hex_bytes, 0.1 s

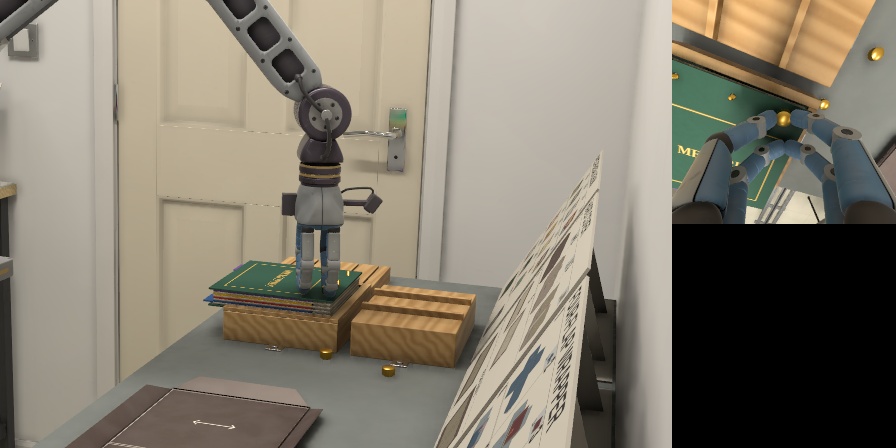R -14 395 1439, 0 100 0, 13 0 -99, 12, tips 19 -14 146, 18 14 146, -18 6 143, -18 -5 143. Camera 1304, 1 21 98, 100 -4 0

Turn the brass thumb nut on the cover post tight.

8057CA8027FF7FFADDFFF800800800800800800800800800800800800
